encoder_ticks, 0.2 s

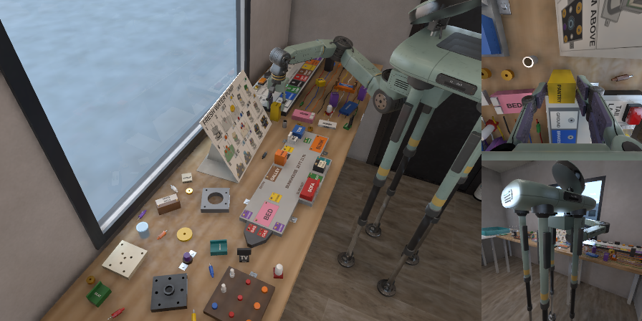R joints 21 101 -80 103 -77 97 -26, 643 256 880, 0 0 -100, 94 33 0, 52. Torso joints 580. Base. Camera -239 1324 1814, 53 -50 -69, -69 -72 0
2288,3202,1134,3214,1175,3149,1753,52,580,0,0,2048

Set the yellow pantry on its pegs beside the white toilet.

2288,3202,1134,3214,1175,3148,1753,33,580,0,0,2048
